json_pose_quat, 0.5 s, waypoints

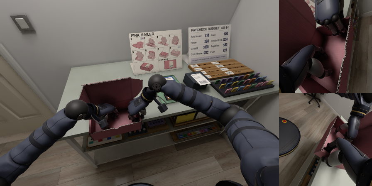R 434 -74 837, 2 -12 -99, -7 99 -12, 4, tips 14 36 124, 22 55 124, 6 55 124, -10 41 56, -22 41 52. L 467 67 817, 0 1 -100, -72 70 1, 49, tips 15 -15 124, 23 -78 125, 6 -80 125, -10 -40 66, -21 -39 59. Base. Head -12 45. Camera 123 -15 1331, 70 -14 -70, -20 -98 0
{"right": {"position": [0.434, -0.074, 0.837], "rotation": [0.008, -0.035, 0.998, -0.059], "gripper": 0.004, "thumb": [0.014, 0.036, 0.124], "index": [0.022, 0.055, 0.124], "middle": [0.006, 0.055, 0.124], "ring": [-0.010, 0.041, 0.056], "little": [-0.022, 0.041, 0.052]}, "left": {"position": [0.467, 0.067, 0.817], "rotation": [0.001, -0.389, 0.921, 0.004], "gripper": 0.049, "thumb": [0.015, -0.015, 0.124], "index": [0.023, -0.078, 0.125], "middle": [0.006, -0.080, 0.125], "ring": [-0.010, -0.040, 0.066], "little": [-0.021, -0.039, 0.059]}, "base": [0.000, 0.000, 0.000], "head": [-0.201, 0.779]}

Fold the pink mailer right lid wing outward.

{"right": {"position": [0.437, -0.080, 0.805], "rotation": [0.001, -0.035, 0.997, -0.064], "gripper": 0.000, "thumb": [0.017, 0.053, 0.118], "index": [0.022, 0.049, 0.122], "middle": [0.006, 0.050, 0.121], "ring": [-0.010, 0.043, 0.056], "little": [-0.022, 0.042, 0.051]}, "left": {"position": [0.466, 0.070, 0.795], "rotation": [-0.011, -0.389, 0.921, 0.031], "gripper": 0.061, "thumb": [0.015, -0.013, 0.124], "index": [0.025, -0.091, 0.126], "middle": [0.006, -0.087, 0.127], "ring": [-0.010, -0.040, 0.065]}}
